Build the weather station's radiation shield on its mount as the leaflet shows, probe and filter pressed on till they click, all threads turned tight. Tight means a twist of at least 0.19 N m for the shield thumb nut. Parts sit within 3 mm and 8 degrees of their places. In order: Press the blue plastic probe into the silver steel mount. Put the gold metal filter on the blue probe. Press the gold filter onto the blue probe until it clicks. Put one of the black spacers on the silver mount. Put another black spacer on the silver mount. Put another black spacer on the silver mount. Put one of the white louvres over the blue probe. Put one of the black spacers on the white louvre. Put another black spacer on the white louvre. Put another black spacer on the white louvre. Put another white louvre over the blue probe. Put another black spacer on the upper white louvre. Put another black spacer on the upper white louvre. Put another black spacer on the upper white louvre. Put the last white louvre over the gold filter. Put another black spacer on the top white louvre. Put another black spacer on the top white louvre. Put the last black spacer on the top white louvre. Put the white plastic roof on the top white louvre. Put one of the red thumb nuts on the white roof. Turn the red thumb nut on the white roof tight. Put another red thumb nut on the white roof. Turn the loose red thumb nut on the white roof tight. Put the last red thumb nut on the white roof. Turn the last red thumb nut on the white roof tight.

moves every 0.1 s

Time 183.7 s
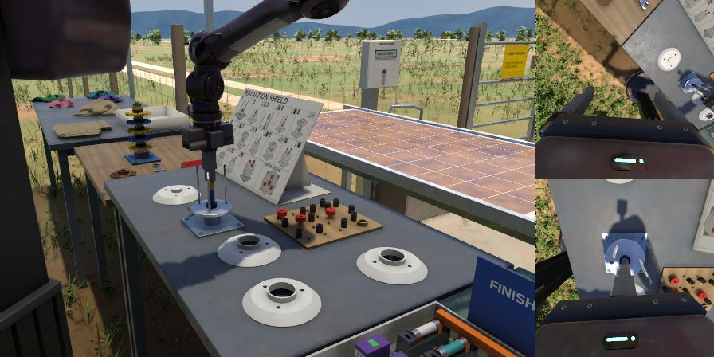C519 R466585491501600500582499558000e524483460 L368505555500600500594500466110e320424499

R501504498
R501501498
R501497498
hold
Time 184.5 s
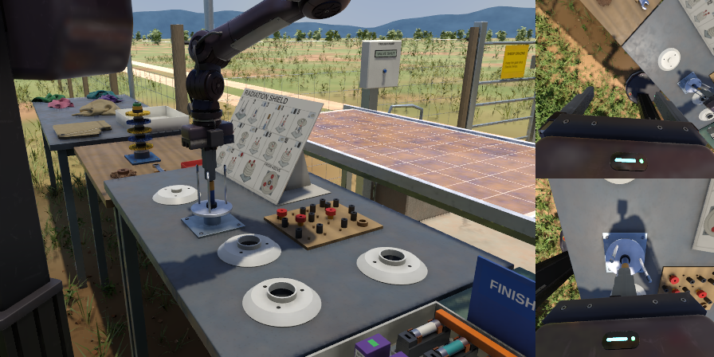C519 R466584491500600500582500557000e524482460 L368505555500600500594500466110e319424499

R501491499
R501483499
R501474499
R504470498500499500500
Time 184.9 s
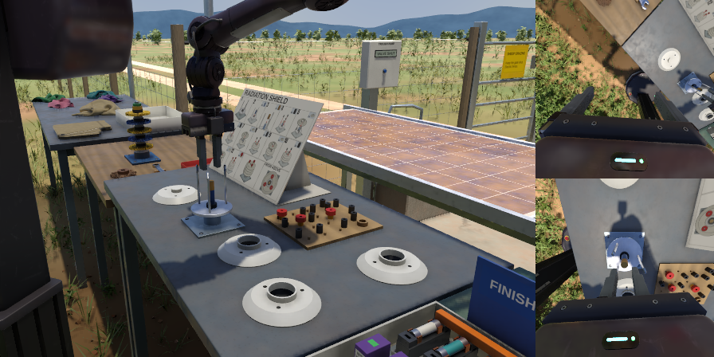C519 R467575491500600500582500558025e525479458 L369505556500600500594500466110e319424499

R517477496500495500500
R533489493500491500500
R546500491500487500500e520491462
R553509489500485500500
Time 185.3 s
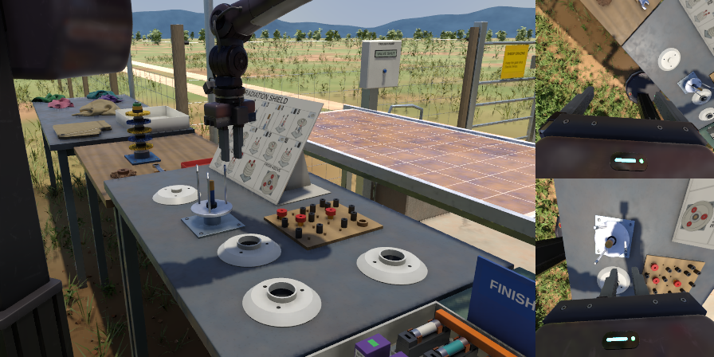C519 R482572489500600500572500570025e532474446 L368505555500600500594500466110e319424499

R552519490500485500500
R548528491500486500500
R542536492500488500500
R535542493500490500500
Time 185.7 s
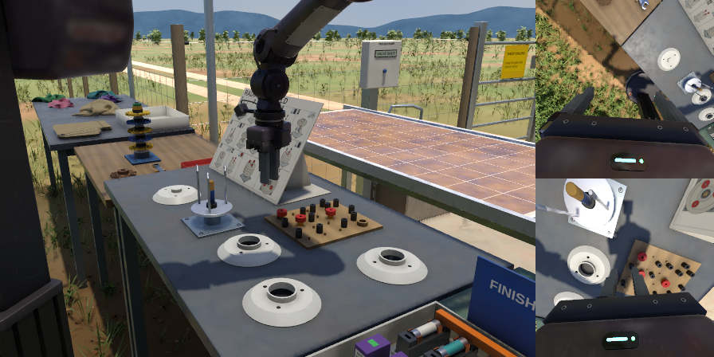C519 R503586485499600499557501582025e536477432 L369505555500600500594500466110e319424499

R526541494500492500500e499510502
R518536496501494499500
R510528498501497499500
R504520498
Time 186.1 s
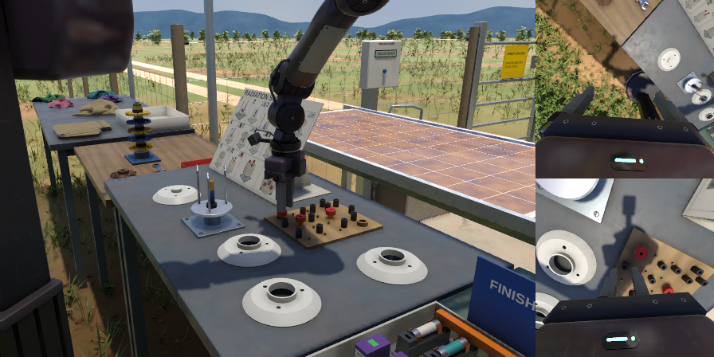C519 R510601484500600500551500586025e536481433 L369505555500600500594500466110e319424499

R500510499
hold
R499499499500499500500
hold
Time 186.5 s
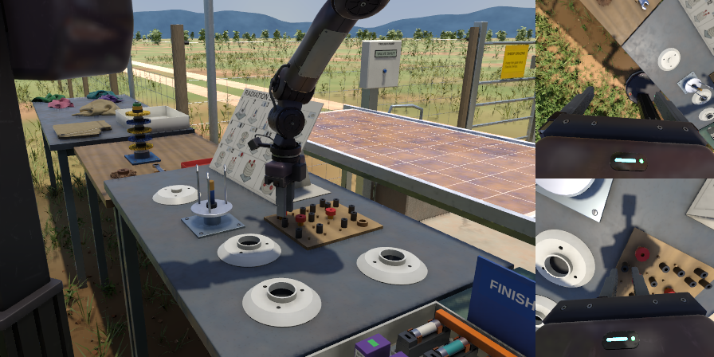C519 R510602483500600500550500587025e535483434 L369505555500600500594500466110e319424499

hold
hold
hold
R499499500
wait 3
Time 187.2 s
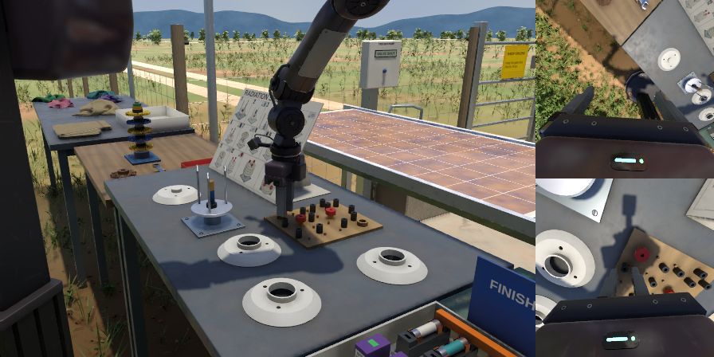C519 R510602484500600500550500587025e535483434 L369505555500600500594500466110e319424499

R499504499
R500509498
R500510498
R500509499500500500475
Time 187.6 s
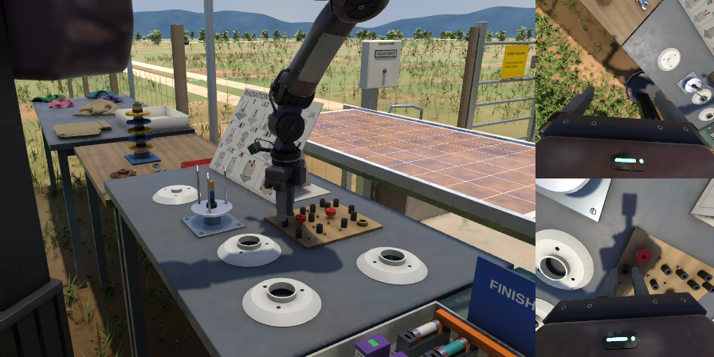C519 R510606483500600499550500587025e535484435 L369505555500600500594500466110e319424499

R499506499
R499503499
hold
hold
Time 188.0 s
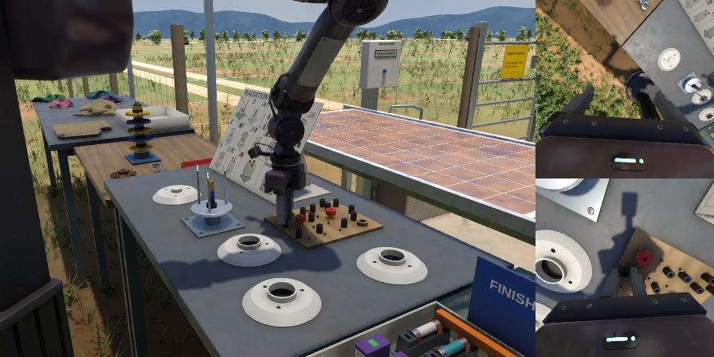C519 R510608483500600499550501587014e535485436 L369505555500600500594500466110e319424499

hold
hold
hold
R500489499
R498476499
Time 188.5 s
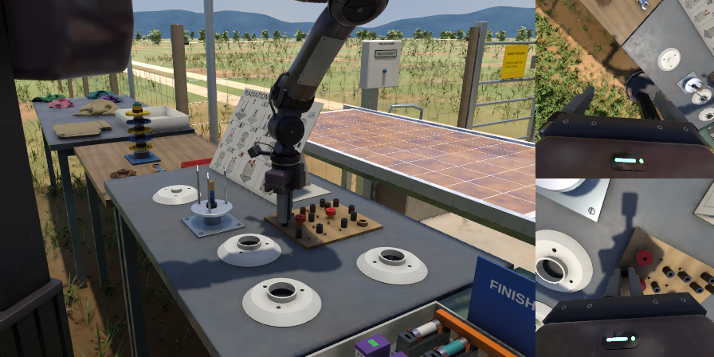C519 R510606484500600500550500587013e535485435 L369505555500600500594500466110e319424499

R491460501e504482493
R483448503
R473445505
R464447507
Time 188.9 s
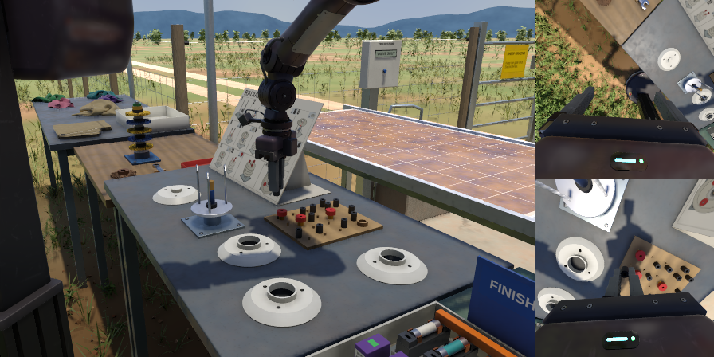C519 R503585485500600500550500587013e537477431 L369505555500600500594500466110e319424499

R455455510
R448465512e490489539
R442476513e483492550
R440487514e476497554 Le502500502
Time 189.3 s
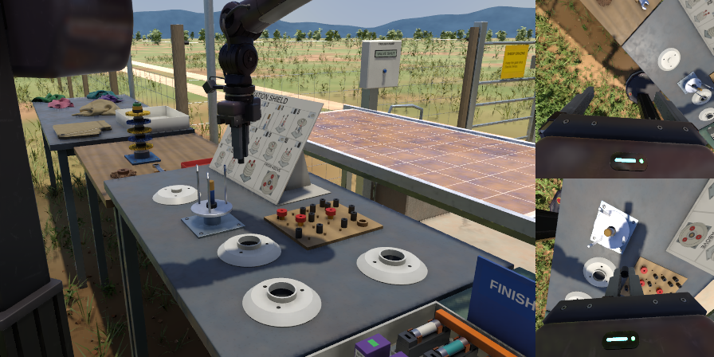C519 R481569491500600500550500587013e532472446 L369505555500600500594500466110e319424499

R442496512e472503553
R449501510e472504545
R465507506
R481511503
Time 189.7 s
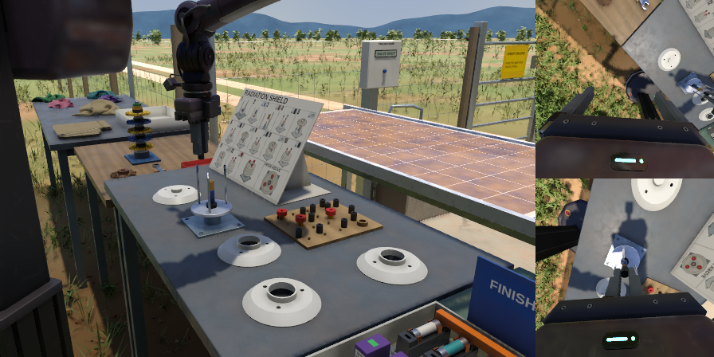C519 R459570496500600499550500587013e520474466 L368505556500600500594500466110e319424499

R493508501
hold
hold
hold
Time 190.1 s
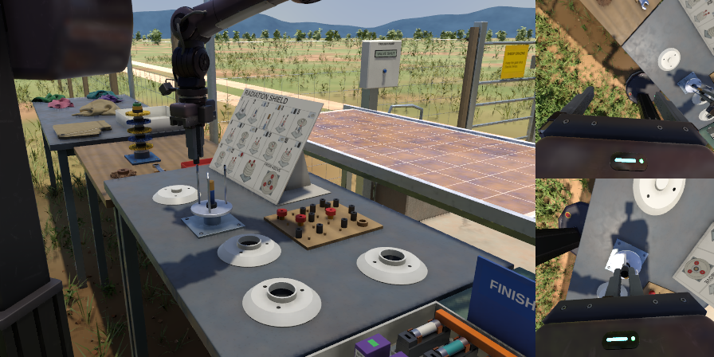C519 R458572496500600499550500587013e519475467 L369505555500600500594500466110e319424499

hold
hold
R501500498
R501501498
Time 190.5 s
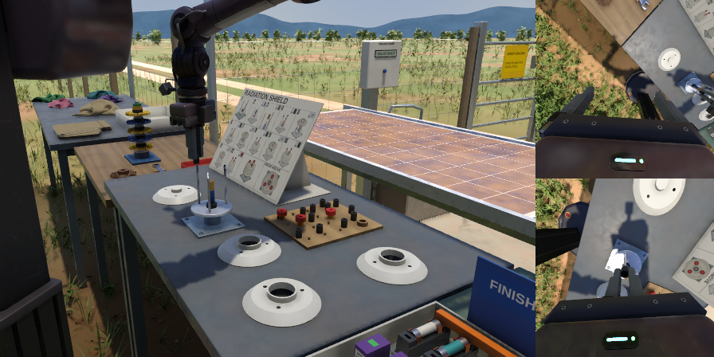C519 R458572496500600500550500587013e519475467 L368505555500600500594500466110e319424499

R501502498
R500502499
R500501499
R500501499
